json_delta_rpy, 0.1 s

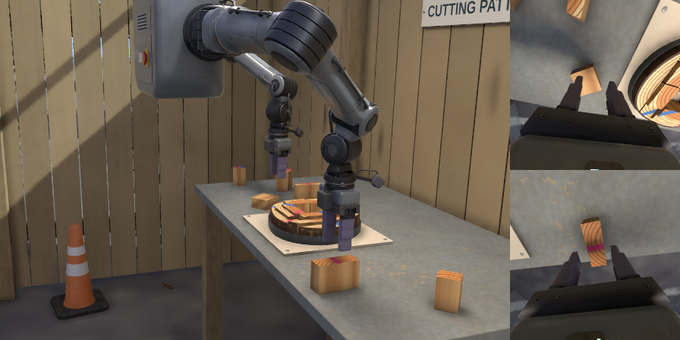R 250 -420 113, 0 0 -100, 2 -100 0, 57. L 389 222 119, 0 0 -100, 6 -100 0, 45. Base. Camera -337 -1415 520, 36 91 -21, 93 -36 1

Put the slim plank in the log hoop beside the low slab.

{"left": {"position": {"x": 26.2, "y": 9.2, "z": -0.4}, "rotation": {"roll": 0.0, "pitch": 0.1, "yaw": -2.0}}}
